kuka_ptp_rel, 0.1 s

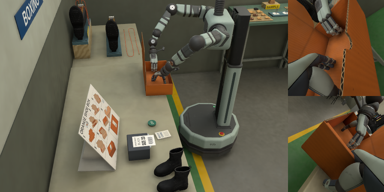R joints 101 3 41 78 4 -25 -90, 487 59 798, 1 0 -100, -7 100 0, 33, tips 13 16 104, 18 62 105, 4 63 105, -11 63 102. L joints 118 53 19 114 2 6 -86, 453 238 793, 3 -1 -100, -73 68 -3, 81, tips 14 8 102, 17 -89 104, 4 -86 105, -10 -90 102. Torso joints 699. Base. Camera 483 1930 1890, 4 -81 -58, -100 -4 -1

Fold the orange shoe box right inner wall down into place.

R: PTP_REL {A1 1.82, A2 0.51, A3 0.34, A4 1.49, A5 0.31, A6 -0.24, A7 0.72}
R: GRIP(33.5)
L: PTP_REL {A1 0.03, A2 0.10, A3 -0.06, A4 0.09, A5 -0.04, A6 0.05, A7 -0.10}
L: GRIP(79.1)
L: SET_middle({middle_x -0.6, middle_y -1.7, middle_z -0.1})
